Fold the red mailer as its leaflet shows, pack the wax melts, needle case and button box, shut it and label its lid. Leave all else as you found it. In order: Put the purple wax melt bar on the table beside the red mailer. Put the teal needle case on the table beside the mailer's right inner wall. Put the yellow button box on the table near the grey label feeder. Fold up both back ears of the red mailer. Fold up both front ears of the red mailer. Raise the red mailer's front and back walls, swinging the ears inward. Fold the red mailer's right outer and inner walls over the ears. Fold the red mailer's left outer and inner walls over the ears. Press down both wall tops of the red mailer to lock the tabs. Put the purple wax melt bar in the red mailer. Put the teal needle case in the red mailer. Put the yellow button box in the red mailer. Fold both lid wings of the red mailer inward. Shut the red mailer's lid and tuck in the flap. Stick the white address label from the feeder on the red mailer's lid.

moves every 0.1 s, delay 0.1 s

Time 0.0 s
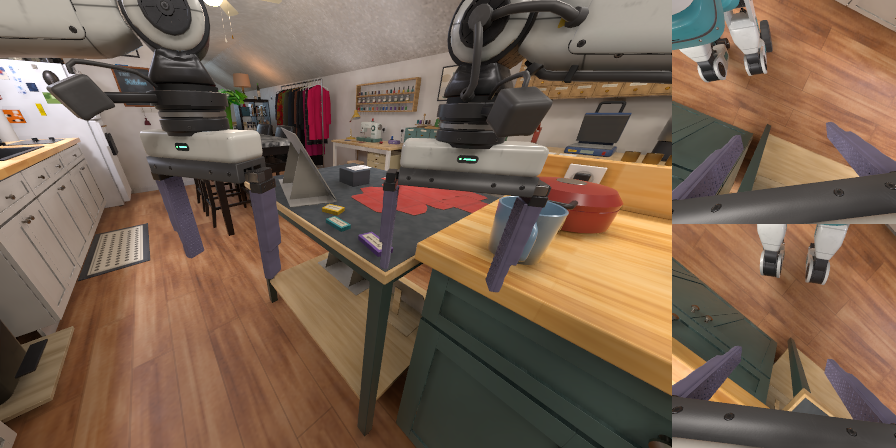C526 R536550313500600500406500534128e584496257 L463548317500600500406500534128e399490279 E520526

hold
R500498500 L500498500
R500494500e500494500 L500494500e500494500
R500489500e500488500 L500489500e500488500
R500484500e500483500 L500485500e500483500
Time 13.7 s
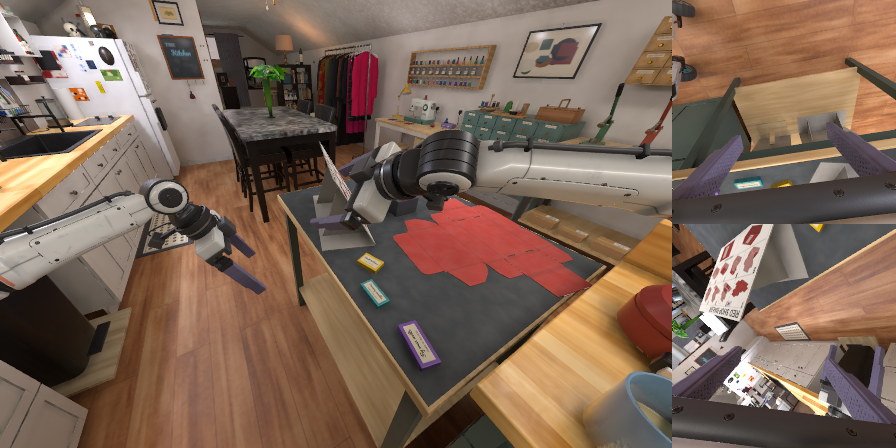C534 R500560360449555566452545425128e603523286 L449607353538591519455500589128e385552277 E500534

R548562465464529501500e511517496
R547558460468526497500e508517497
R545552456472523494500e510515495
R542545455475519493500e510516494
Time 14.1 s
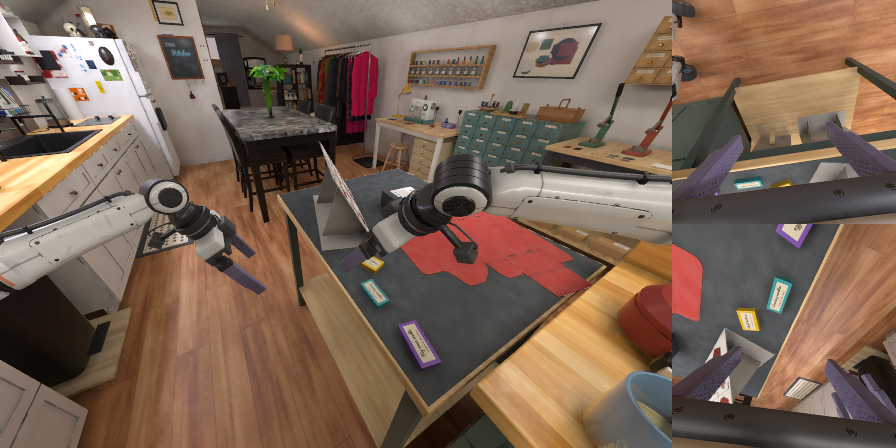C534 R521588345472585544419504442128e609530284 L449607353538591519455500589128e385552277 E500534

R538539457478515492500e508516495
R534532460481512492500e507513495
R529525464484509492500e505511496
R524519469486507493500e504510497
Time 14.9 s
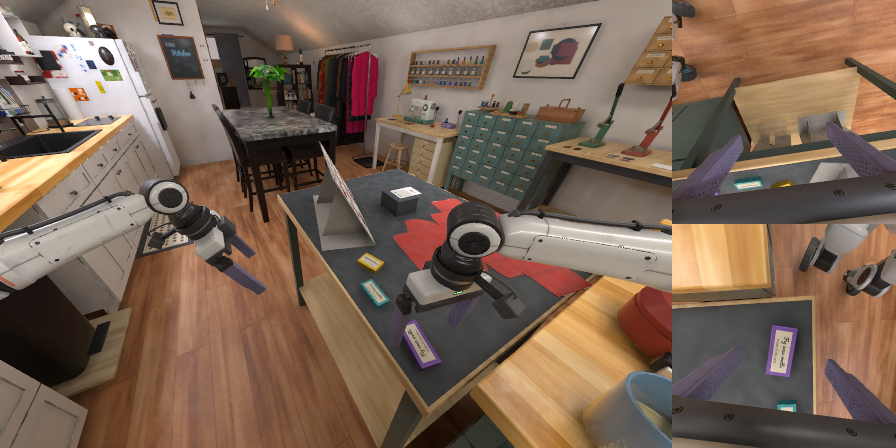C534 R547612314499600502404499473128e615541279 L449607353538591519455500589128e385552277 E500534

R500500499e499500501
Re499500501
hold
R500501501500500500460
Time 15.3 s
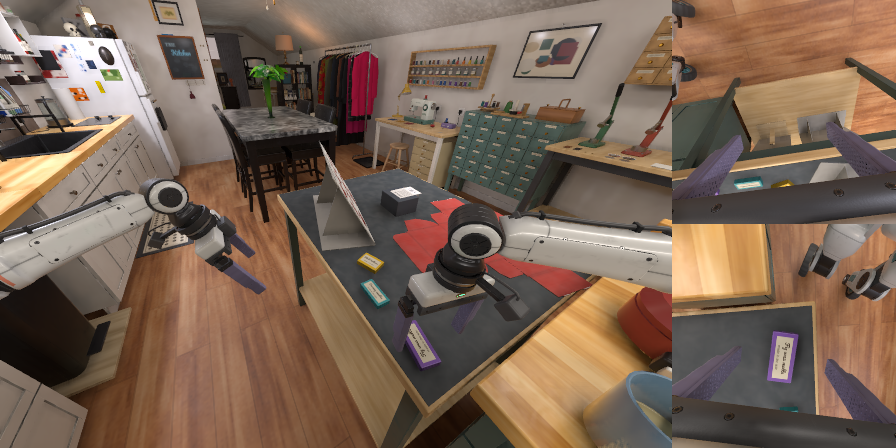C534 R548612313500600500403500474128e615540279 L449607353538591519455500589128e385552277 E500534

R500515506500500500460
R499531512500500500460
R499532510
R499523504501500500465
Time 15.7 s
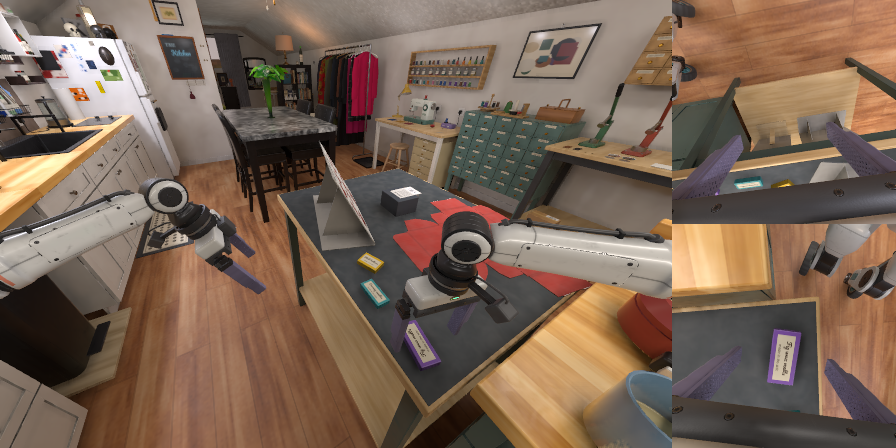C534 R548619315500600499403500474118e614544280 L449607353538591519455500589128e385552277 E500534

R500517501
R500515500
R500510500
R500504500
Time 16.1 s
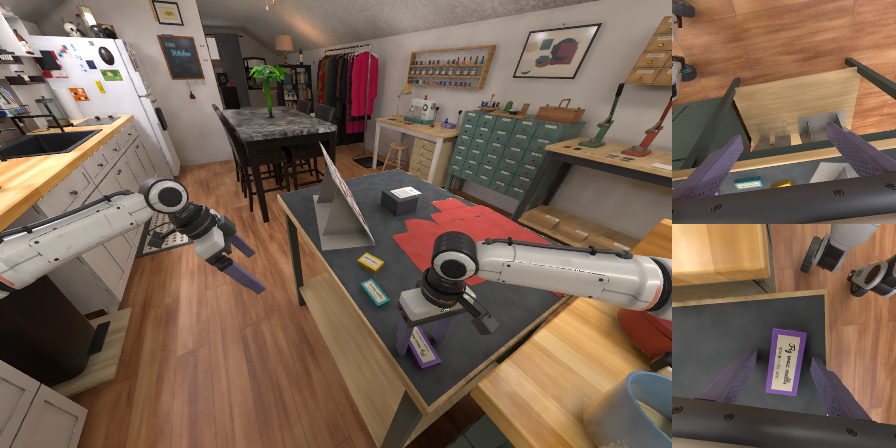C534 R548628316500600500403500474083e612548281 L449607353538591519455500589128e385552277 E500534

hold
hold
R500500500500500500460
R500498500500500500460
R500497500500500500460
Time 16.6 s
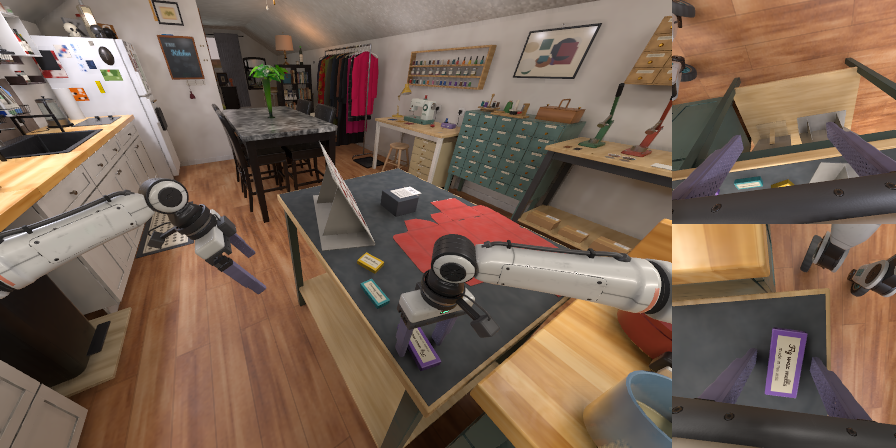C534 R548628316500600500403500474083e613548281 L449607353538591519455500589128e385552277 E500534

hold
hold
R500500500500500500479
hold
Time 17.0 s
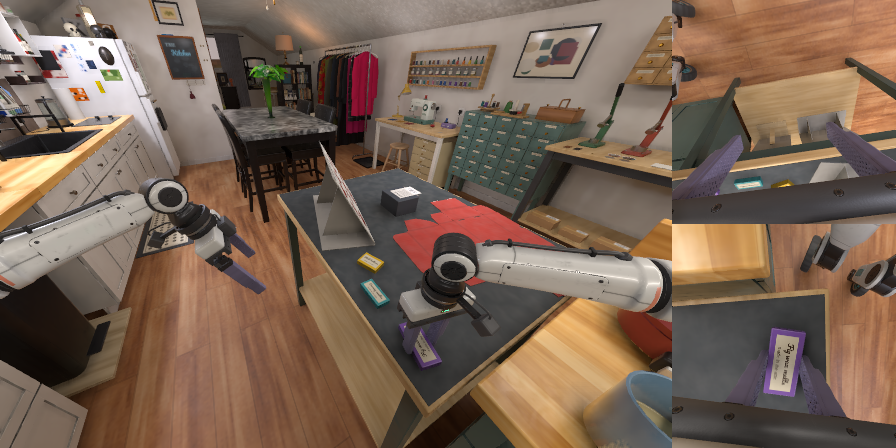C534 R548628316500600500403500474047e613548281 L449607353538591519455500589128e385552277 E500534

hold
hold
R500500500500500500490
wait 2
R510481505500493500500 L516500499500500500491
R522464510500484500500 L532500498
R536473516500475500500 L538499498
R547491520499467500500e516492483 L537499498
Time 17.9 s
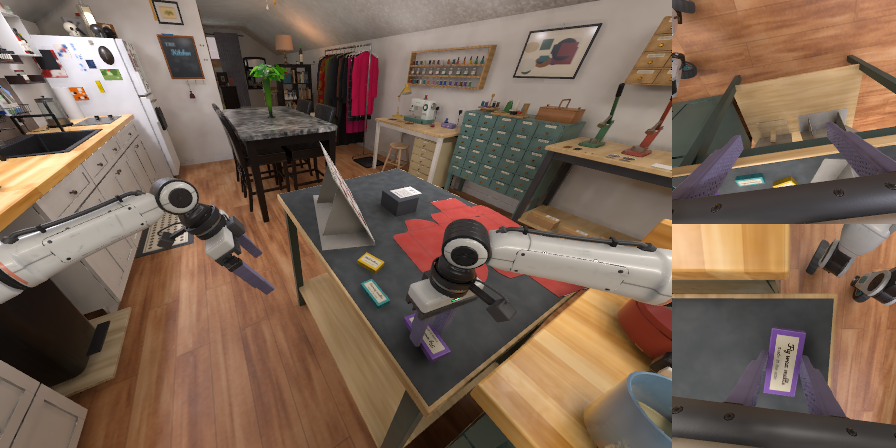C534 R552620318500600500407500463047e616544278 L456607353538591519455500589126e388552279 E500534

R551498522499464500500e515495483 L537500498
R551499523501464499500e512496486 L537500498
R551500523501463499500 L537500498
R551498523501463499500 L537499498
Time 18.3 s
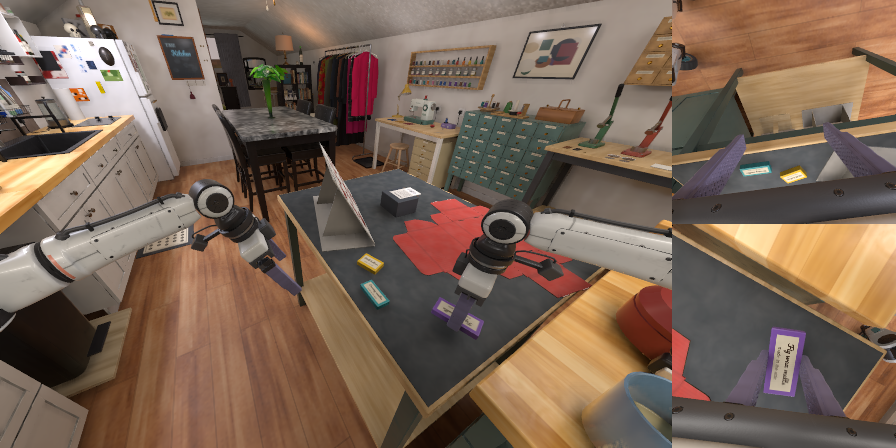C534 R574618328500600499439499421047e622542271 L473607352538591519455500589119e395553286 E500534

R551499522501463500500 L536500498e521498513
R551499522501463500500 L536500498e521497512
R551499523501464499500 L537499498
R551500523501464499500 L537500498500501500500
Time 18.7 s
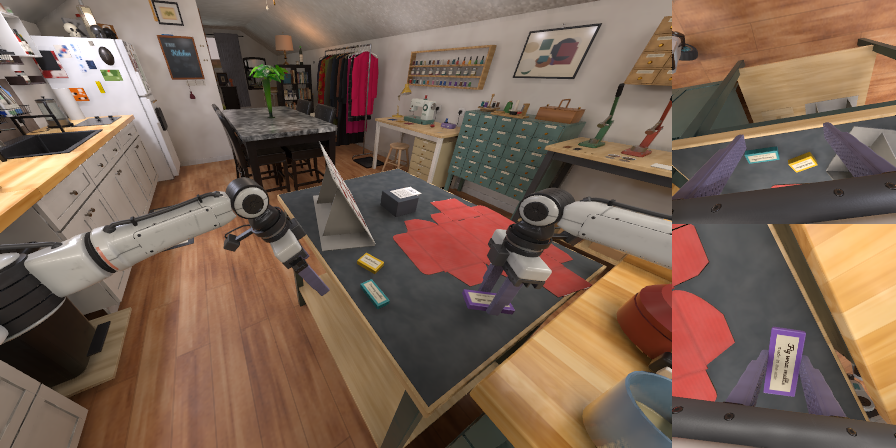C534 R597617338499600500491499400047e624542268 L489607351538591519455500589119e405552292 E500534

R550504522501463499500 L536501498
R545510521501466499500 L536502498
R528523513501479499500 L535504498
R510531506501492499523e493510508 L532507498
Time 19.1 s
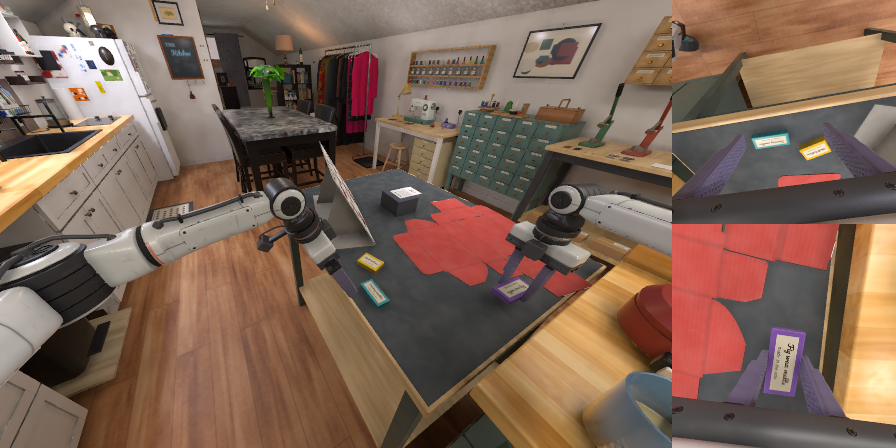C534 R619619347499600499543500410047e620544273 L506607350538591518456500590119e418553297 E500534

R502522502 L529511498
L528513498
R500501500500500499500 L527514499
R500500500 L525513499e522503502
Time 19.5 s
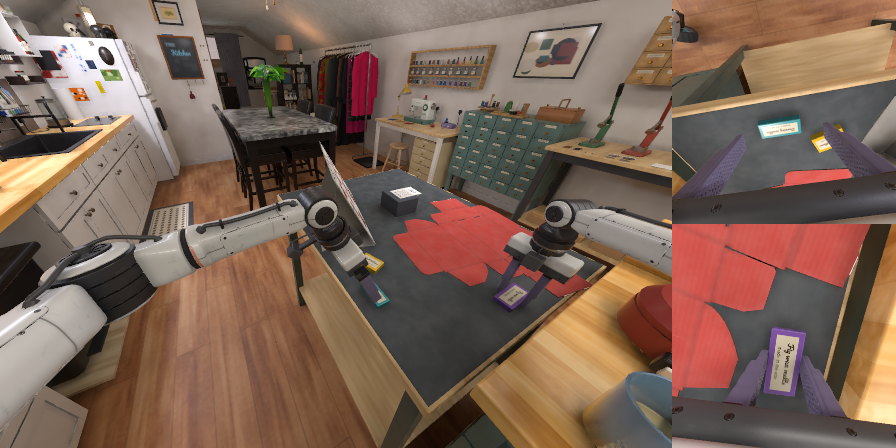C534 R621628349499600500549500413058e619547275 L520612349538591518456500590119e429555299 E500534

L515508499
L504502500
L500500500
hold
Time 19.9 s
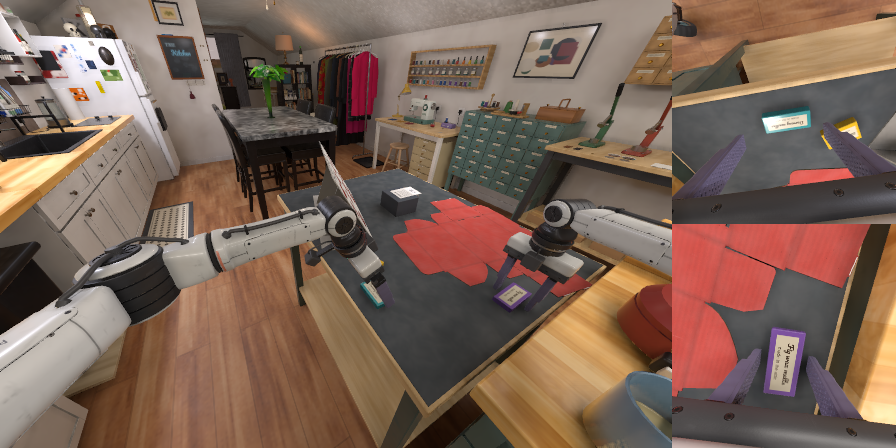C534 R621628349500600500549500413070e618547275 L526616349538591518456500590119e436556299 E500534

R499497500500500500516 L501502501
R497478501500502500500 L504515505501499500500
R492460504500506501500 L507527508500498500500
R477466513501515504500 L505526505
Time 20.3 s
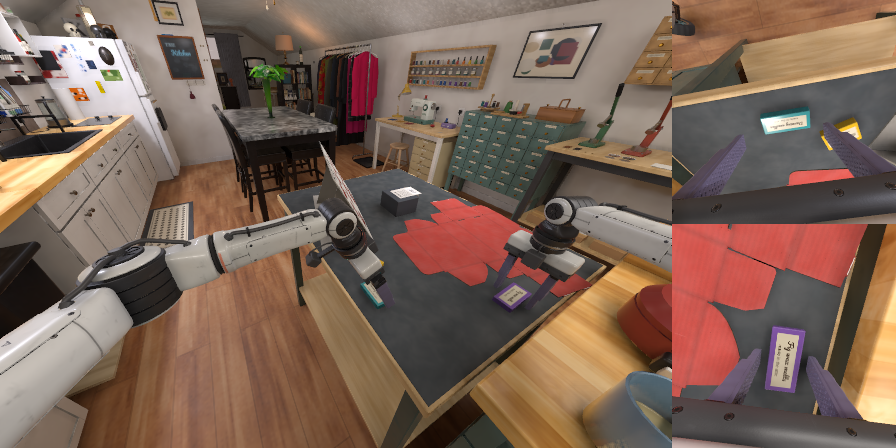C534 R621624349500600500548500412070e619545274 L527618350538591519456500590119e437557299 E500534

R461482521501525506500 L501518502
R455491524500530507500 L499509501501500500500
R454493524500530507500e480497519 L500503500
R455494524501530507500e481496518
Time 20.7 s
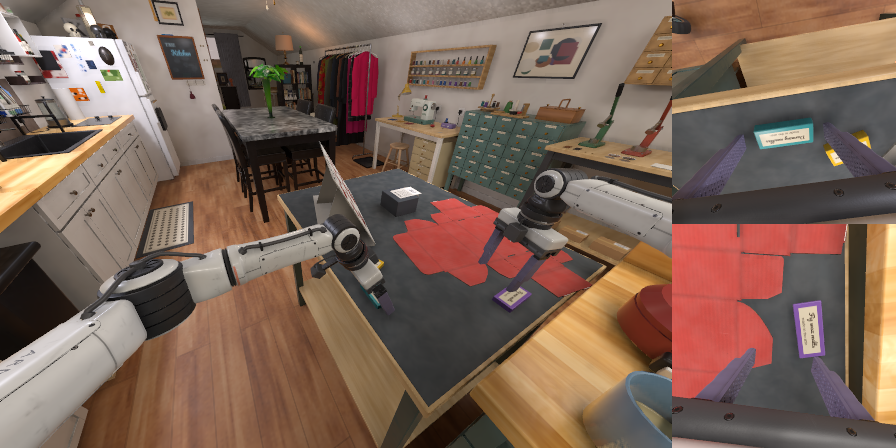C534 R606613357493600502516504401086e614543280 L528627351537591519455500589119e440561298 E500534

R459494523501528506500
R475497514500517504500
R492499505500506502500
hold
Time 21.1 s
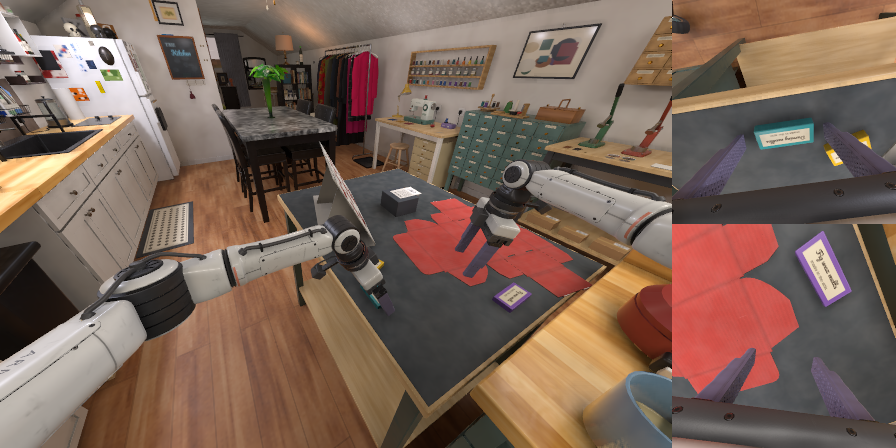C534 R590611366486599507478504402086e606542286 L529627351538591519455500589119e440561298 E500534

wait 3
L500500500500500500460
L500500500500500500460
L500500500500500500460
hold
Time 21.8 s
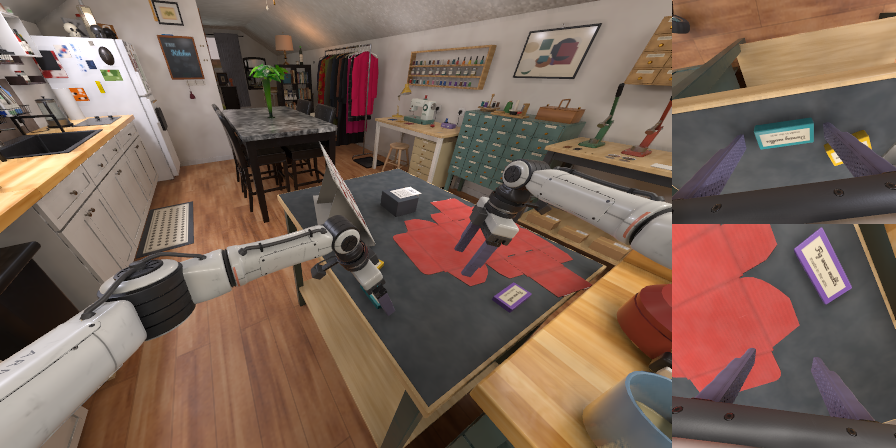C534 R590611366485599507477504403086e606542286 L529627351538591519455500589119e440561298 E500534

hold
L500500500500500500479
hold
hold
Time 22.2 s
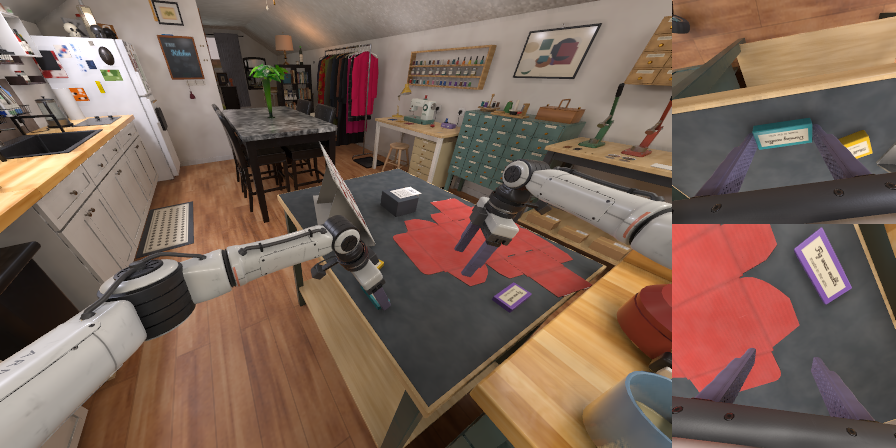C534 R590611366485599507477504403086e606542286 L529627351538591519455500589084e440561298 E500534

hold
L500500500500500500490
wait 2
R474499506501506501500 L496474499
R448499511501512502500 L489451496e482475505
R438498512500513503500 L471455488e466478502
R439497513500514503500 L455471481e450488495
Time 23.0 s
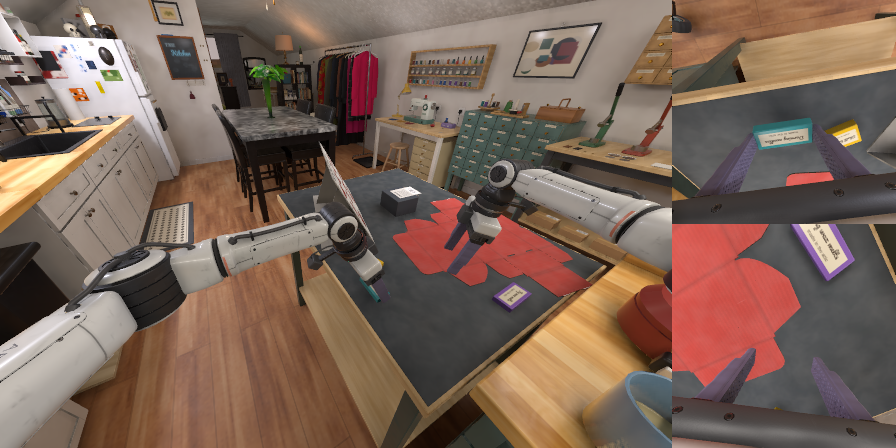C534 R579611368485598509468504405086e603542288 L526616351538591520454499589084e436556299 E500534

R440497513500514503500 L447480478e444494489
R440497513501514503500 L444485477e443495483
R441498513501514503500 L444487476e446494479
R442500512501513504500 L444487476e448494474
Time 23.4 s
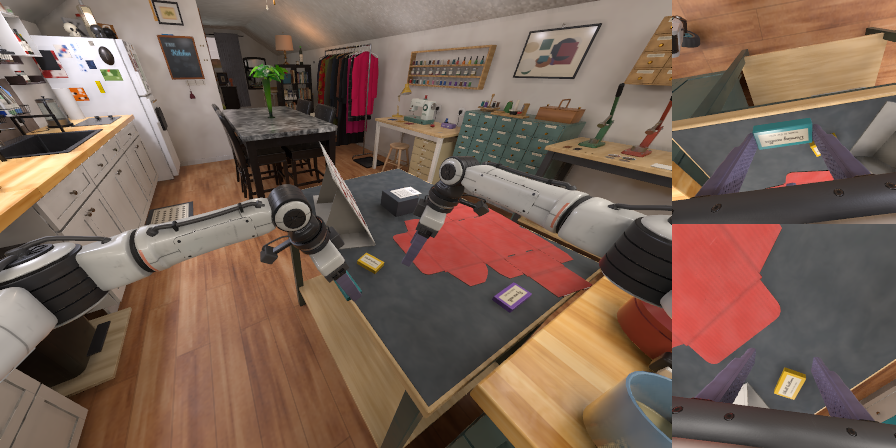C534 R552609374483598513449502414086e590542295 L504606342538590520454499589084e412552295 E500534

R451513510501511503500 L444487476e451494470
R464524508501508502500 L448488478e456494468
R481518505500504501500 L468493486e475494480
R495505502 L490498495e493498494
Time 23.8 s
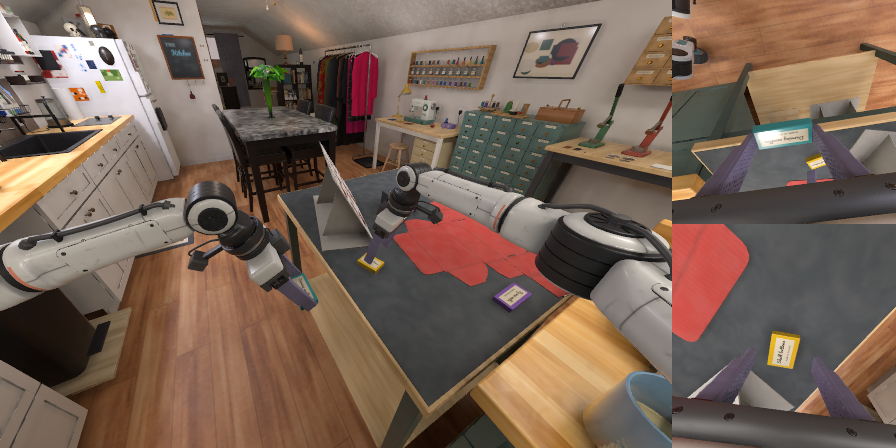C534 R530615379481597517435500424086e575545300 L480600332538590520454499589084e390550282 E500534

hold
R501500500
R499502501
R499515505500501500500
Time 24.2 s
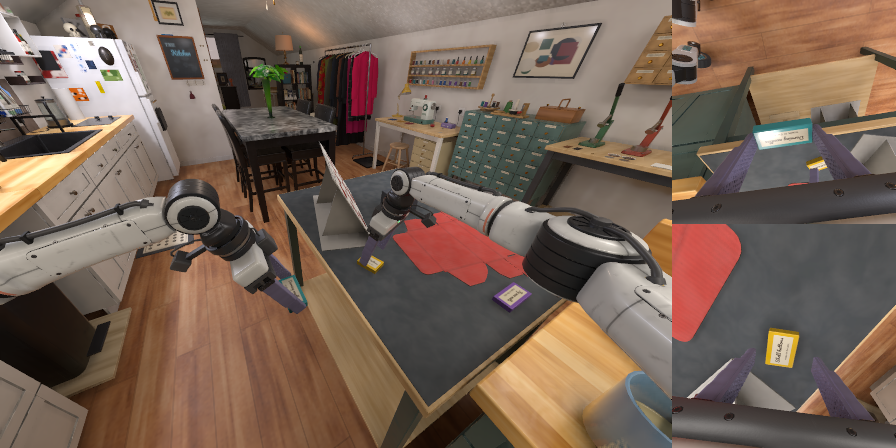C534 R529616379481597517434500425086e573545300 L478599330537591519455500589084e388549280 E500534

R500527508500502500500
R500526506
R500518503
R500509500
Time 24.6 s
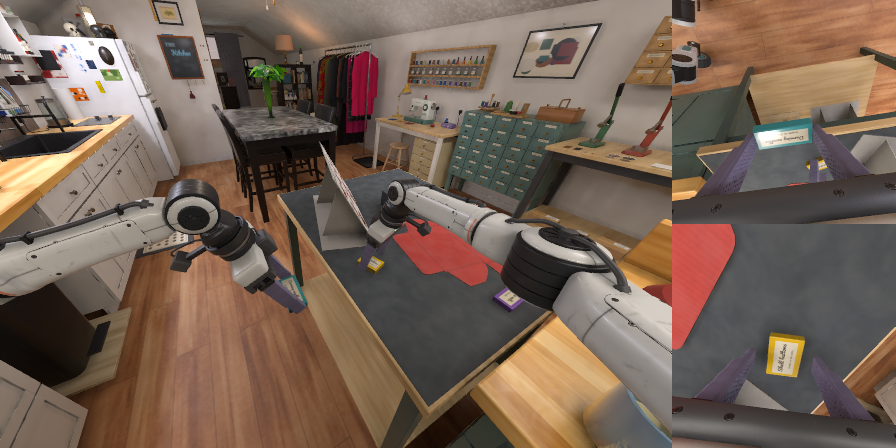C534 R528625381481597517433500426086e567550300 L478599330537591519455500589084e388549280 E500534

R500503500
hold
hold
R500500500500500500460
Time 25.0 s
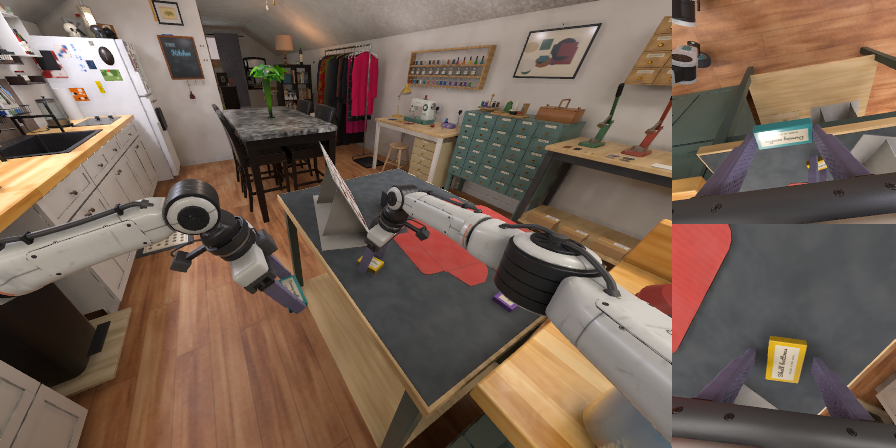C534 R529627382481597517433500426086e566552300 L478599330538591519455500589084e388549280 E500534

R500500500500500500460
R500500500500500500460
R500500500500500500471
hold
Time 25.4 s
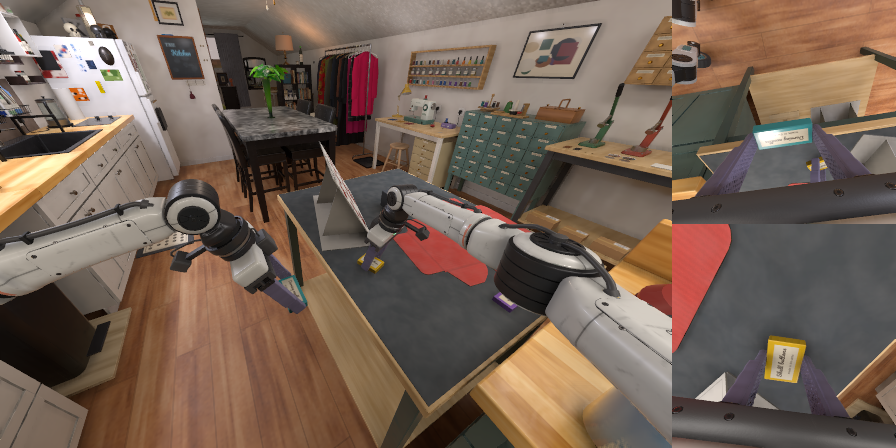C534 R529627382481597517433500426051e566552300 L478599330538591519455500589084e388549280 E500534

hold
hold
R500500500500500500490
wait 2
R500475497
R500452493e526473499
R501456481e536474496
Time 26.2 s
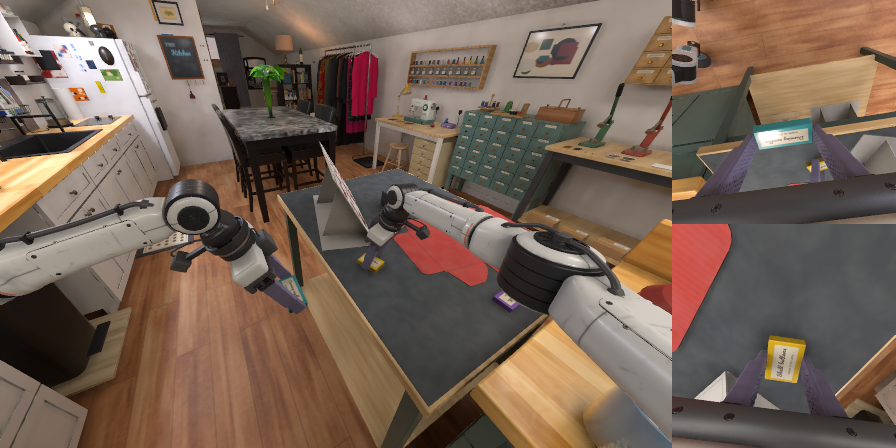C534 R528623381481597517433500426050e568550300 L478599330538591519455500589084e388549280 E500534

R501473468e543483492 Le500498500
R501480461e544486488
R502481453e542486485
R501481446
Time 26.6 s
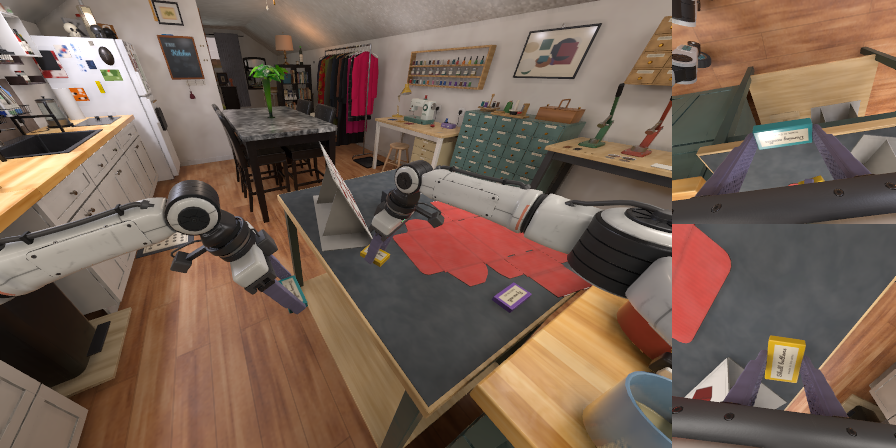C534 R529609369482597518433501426050e586540296 L478599330538591519455500589084e388549280 E500534

R501482443
R502482443
R502482443
R501481443e524488482
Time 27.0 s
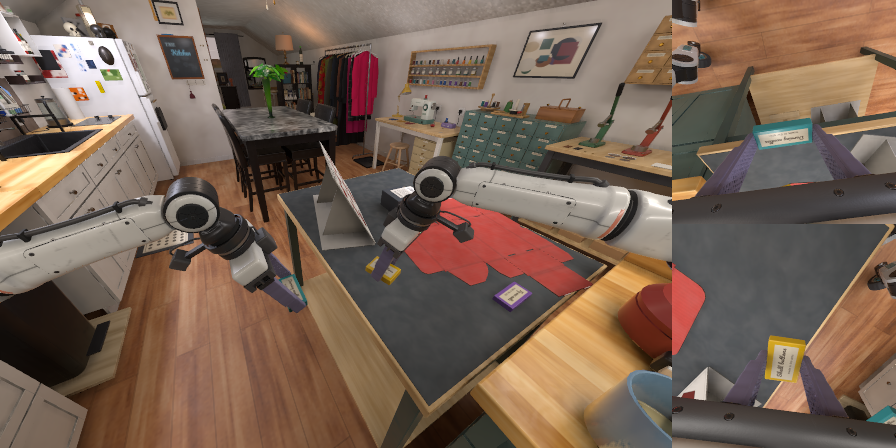C534 R529600345481597518433501426050e603535288 L478598330538591519455500589084e388548280 E500534

R501482443e522487482
R501485450e517490485
R500492472
hold
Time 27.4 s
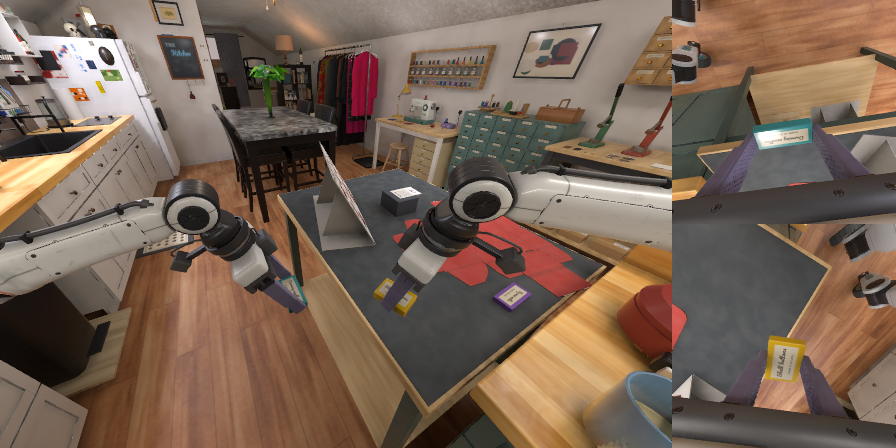C534 R530593321481596518433501426050e612531281 L478599330538591519455500589084e388549280 E500534

hold
hold
B500500501
B500500506
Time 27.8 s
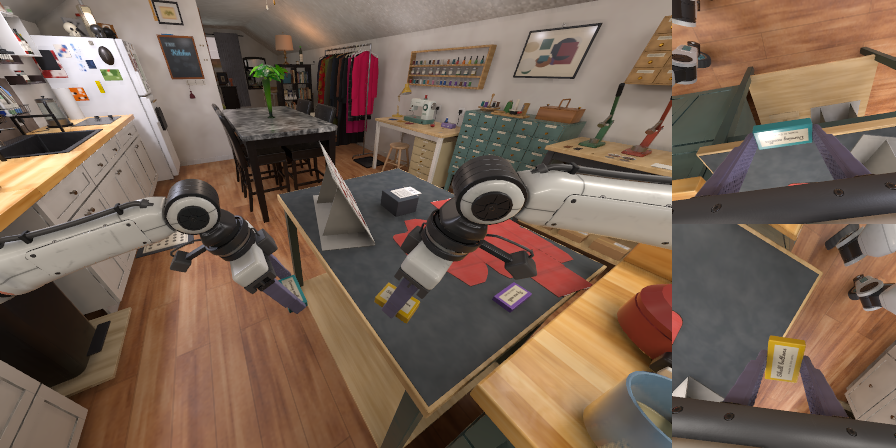C534 R530592319481597517433500426050e613530280 L478599330538591519455500589084e388549280 E500534

B500500516
B500500526
L499500500 B500500536
L499500500 B501500544
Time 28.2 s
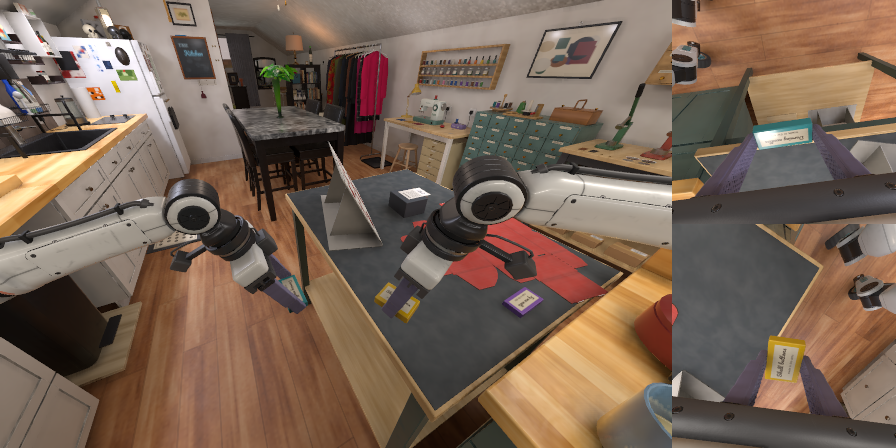C534 R530592319481597517433500426050e613530280 L478599330537591519455500589084e388548280 E500534

L499500500 B501500552
L499500500 B501500559
R499499500 B500500565
B500500570
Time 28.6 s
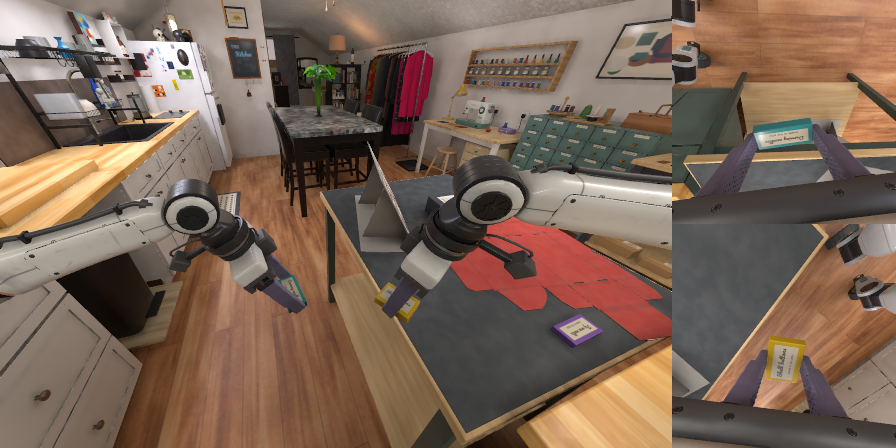C534 R530592319481597517433500426050e612530280 L477599330537591519455500589084e388548280 E500534

B501500574
B501500576
B501500577
B501500578
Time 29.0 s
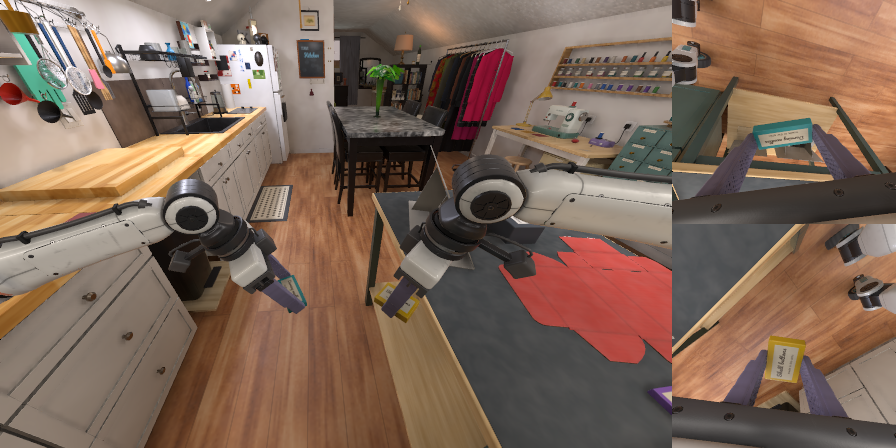C534 R530592319481597517433500426050e612530280 L477599330538591519455500589084e388549280 E500534

B501500577
B501500574
R500500500 B501500570
R500500500501500501500 B501500565
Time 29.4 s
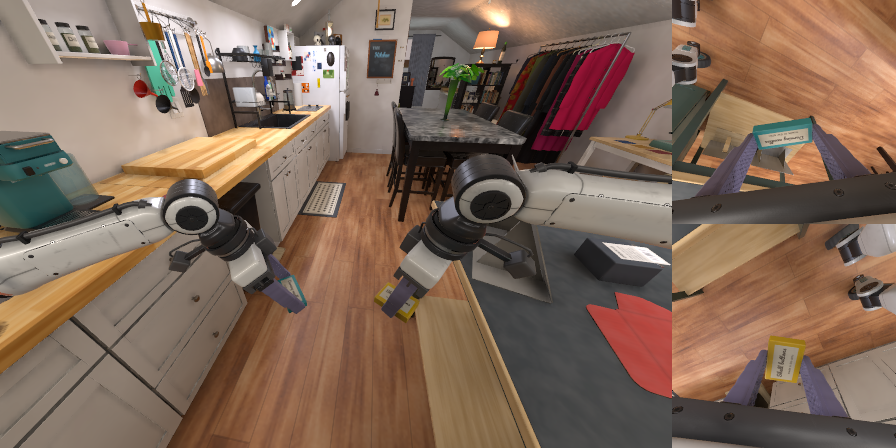C534 R530592319481597517433500426050e612530280 L477599330538591519455500589084e388549280 E500534

B500500559
B500500552
B501500544
B501500536
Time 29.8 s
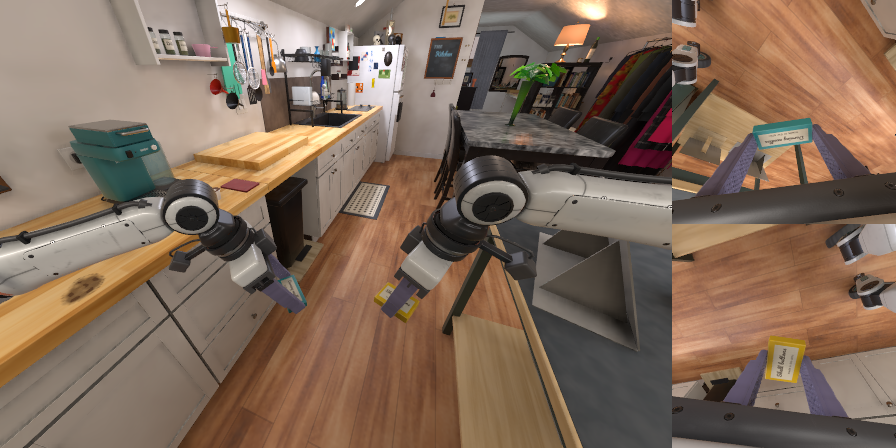C534 R530592319481597518433500426050e613530280 L477599330538591519455500589084e388549280 E500534

R501500500 B500500526
B500500516
R502500499 L502499500 B500500507
B502500501
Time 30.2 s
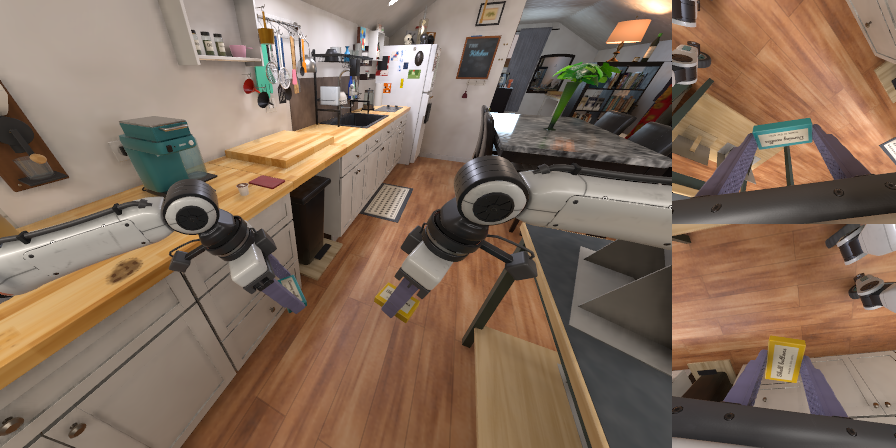C534 R530592319481597518433500426050e613530280 L477599330538591519455500589084e388549280 E500534

B505500498
B509500497
B512500495
B516500494
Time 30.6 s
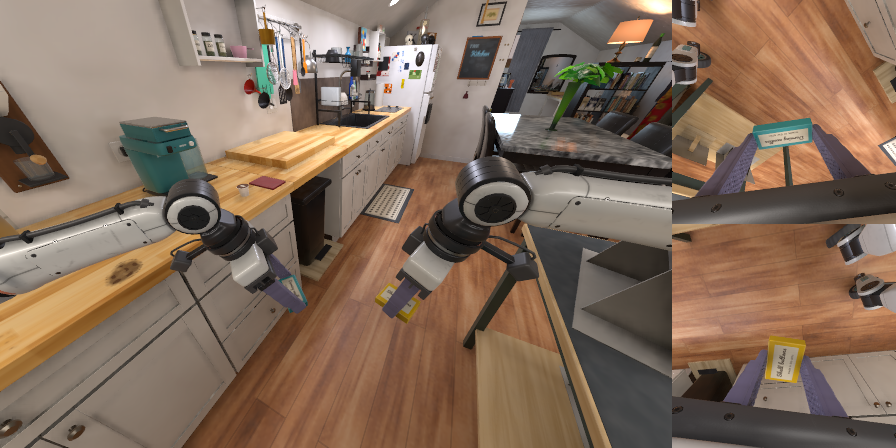C534 R530592319481596518433500426050e613531280 L478599331537591519455500589084e388549280 E500534

L500500500 B520500493
B523500492
B526500490
B530500489
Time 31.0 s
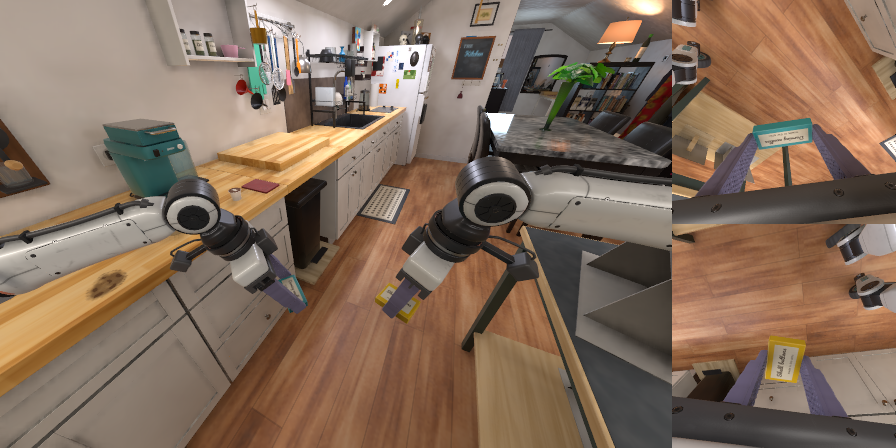C534 R530592319481596518433500426050e613531280 L478599330538591519455500589084e388548280 E500534

B534500488
B537499486
B540499485
R500500500 B543499484
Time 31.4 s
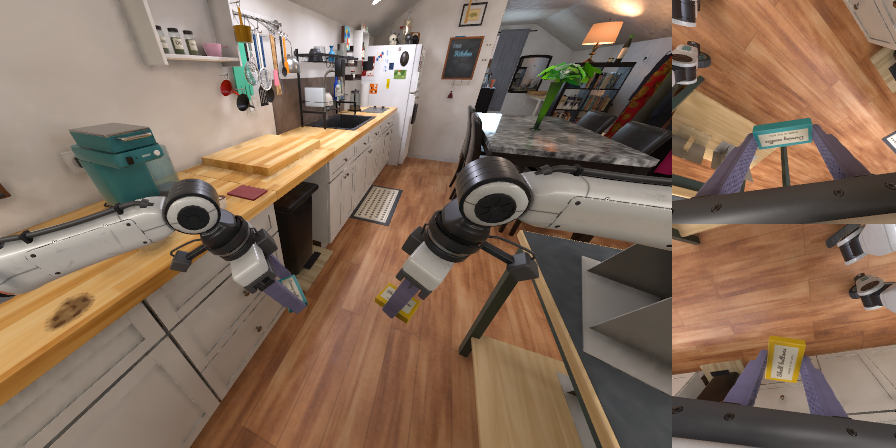C534 R530592319481596518433500426050e613530280 L478599330538591519455500589084e388548280 E500534

B545500483
B548499482
B551499481
B554499480
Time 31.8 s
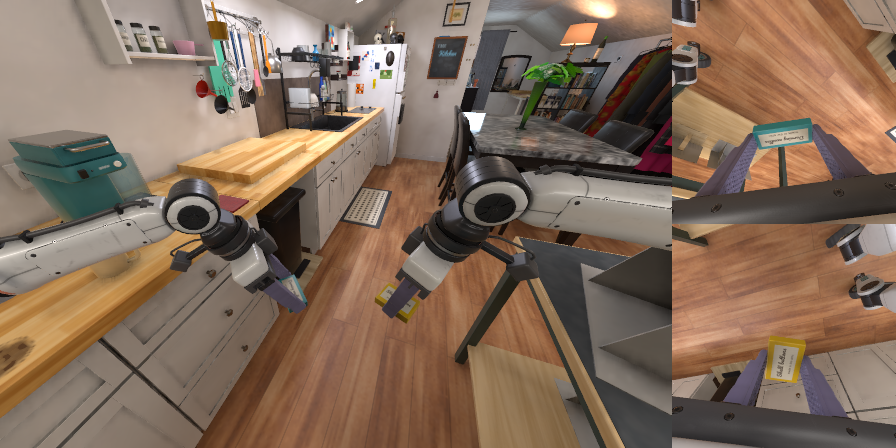C534 R530592319481596518433500426050e613530280 L478599330538591519455500589084e388549280 E500534

B557499479
B559499478
R501500500 B561499478
B563499477
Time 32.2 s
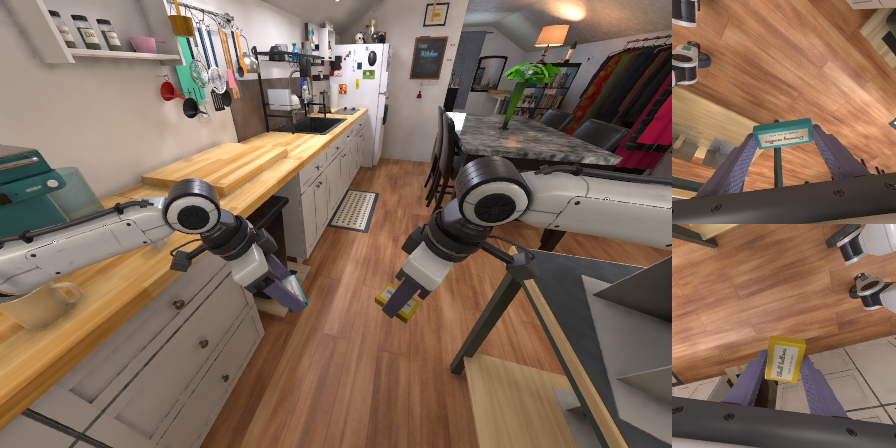C534 R530592319481596518433500426050e613530280 L478599330538591519455500589084e388549280 E500534

B565498476
B566498475
B568498475
B570499474
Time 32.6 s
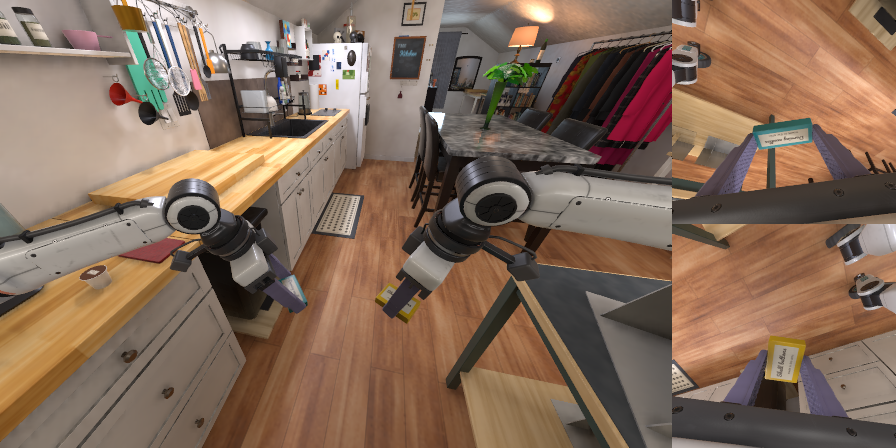C534 R530592319481596518433500426050e613530280 L478599330537591519455500589084e388548280 E500534

B571499474
B571498473
L501500500 B572498473
B573498473
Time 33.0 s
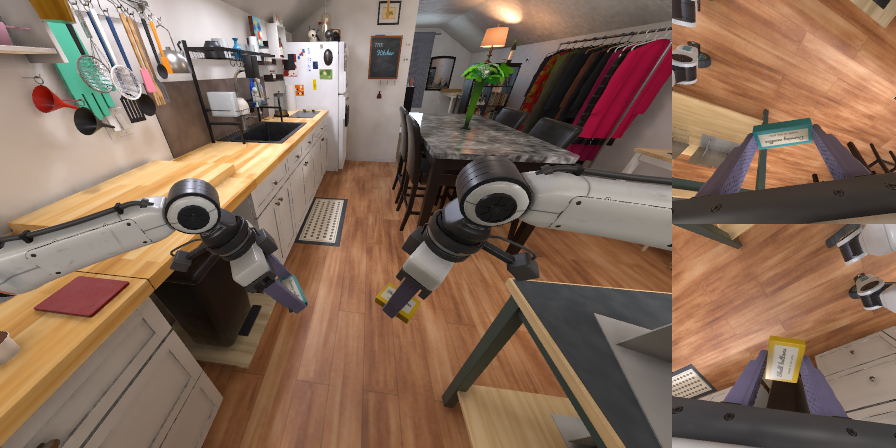C534 R530592319481597518433500426050e614530280 L478599330538591519455500589084e388548280 E500534

B574498473
B574498473
B574498472
B574498472
